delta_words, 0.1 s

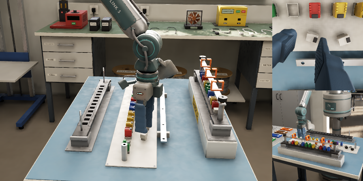R 34 454 846, 0 100 0, 36 0 93, 36. Base. Camera 504, 0 38 93, 100 -1 0

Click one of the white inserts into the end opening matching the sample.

R left 1 down 8 away 2 cw 2 B500500500
